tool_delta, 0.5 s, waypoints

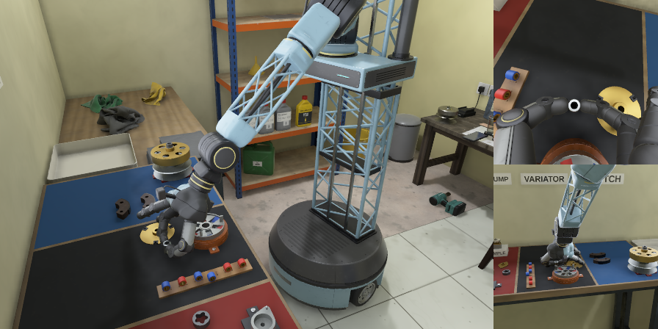R -219 597 679, -51 81 -29, -54 -4 84, 16, tips 0 -23 157, 30 124 158, 0 16 159, -30 124 158. Camera 616, -1 47 88, 100 2 0

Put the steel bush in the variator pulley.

R511501478499500499485t500511495i500485512m500485492r500487510
